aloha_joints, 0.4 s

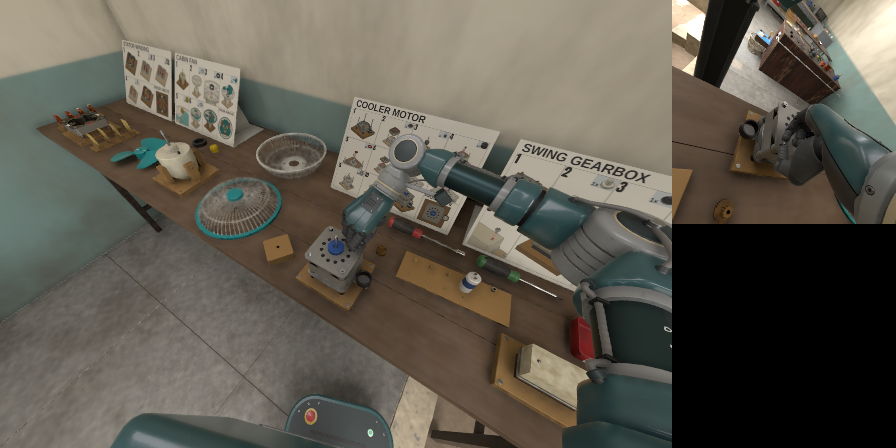R joints 83 28 -87 86 127 -84 -91, 452 24 114, -6 12 -99, -81 57 12, 0, tips 17 35 106, 19 58 109, 6 43 74, -10 40 66, -21 39 60. Torso joints 646. Base. Camera 130 14 564, 63 13 -76, 20 -98 0
[1.441, 0.490, -1.525, 1.504, 2.220, -1.460, -1.585, 0.00, 0.017, 0.035, 0.106, 0.019, 0.058, 0.109, 0.006, 0.043, 0.074, -0.010, 0.040, 0.066, -0.021, 0.039, 0.060, 0.646, 0.000, 0.000, 0.000]

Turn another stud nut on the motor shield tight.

[1.482, 0.717, -1.617, 1.803, 2.066, -0.923, -0.843, 0.00, 0.021, 0.058, 0.090, 0.023, 0.035, 0.091, 0.006, 0.043, 0.071, -0.010, 0.040, 0.063, -0.020, 0.039, 0.057, 0.647, 0.000, 0.000, 0.000]
